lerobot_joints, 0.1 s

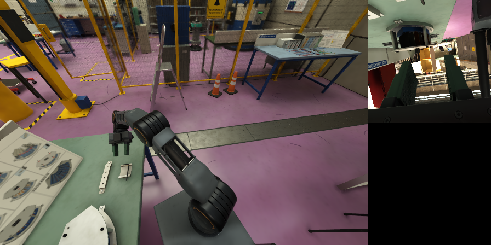R joints -22 53 67 35 109 35, 443 265 134, -83 25 -50, -29 -96 0, 40. Torso joints 494. Base. Camera 13 130 675, 63 -32 -71, -45 -89 0
{"j1.pos": -22.0, "j2.pos": 53.2, "j3.pos": 67.0, "j4.pos": 35.0, "j5.pos": 109.1, "j6.pos": 35.1, "grip.pos": 43, "t1.pos": 494.0, "forward.pos": 0.0, "left.pos": 0.0, "turn_left.pos": 0.0}

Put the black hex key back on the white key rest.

{"done": true}
